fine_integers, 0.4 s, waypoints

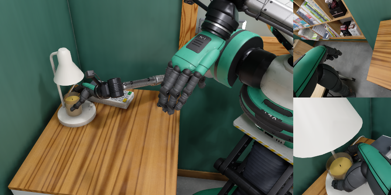R 511 -596 70, 75 -27 -61, -33 -94 1, 58, tips 15 8 124, 21 80 125, 4 82 126, -13 80 121, -27 77 109. L 423 -83 377, 0 0 -100, -100 0 0, 96, tips 15 12 123, 21 -106 124, 4 -106 125, -13 -107 122, -28 -104 102. Camera 755 223 707, -48 -63 -61, -79 61 -1
51139,-59569,7030,26446,-4462,13092,5806,1468,832,12440,2069,8030,12522,403,8245,12554,-1263,8036,12144,-2724,7742,10935,42323,-8278,37700,-22210,22198,-11,9600,1507,1199,12309,2109,-10566,12424,398,-10620,12530,-1253,-10689,12155,-2814,-10438,10221

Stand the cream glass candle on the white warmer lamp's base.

50978,-59449,6830,26500,-4527,12993,4323,1543,3715,12004,2018,6480,12321,389,7244,12323,-1245,7453,12078,-2727,7823,10934,42274,-8233,37743,-22207,22200,-20,9600,1506,1199,12309,2109,-10566,12424,398,-10620,12530,-1253,-10689,12155,-2814,-10438,10221
